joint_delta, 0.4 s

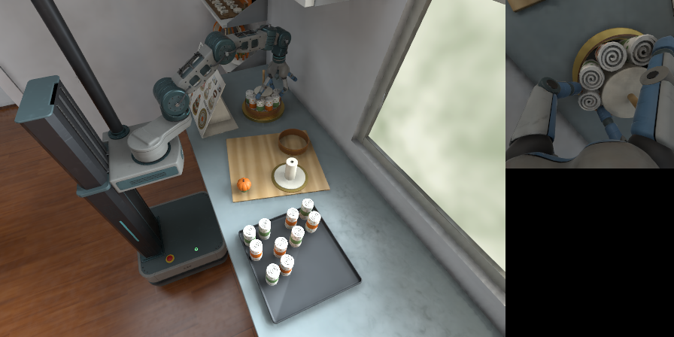R joints -33 21 54 50 -1 76 -94, 709 196 934, 0 0 -100, -27 96 0, 47, tips 0 -33 158, 124 0 139, 0 33 158, -124 0 139. Torso joints 590. Base. Camera 213 -808 1683, 21 59 -78, 94 -35 -2

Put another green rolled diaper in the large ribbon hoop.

R509496473495499532502507t500496500i500500500m500503500r500500500 B500500500
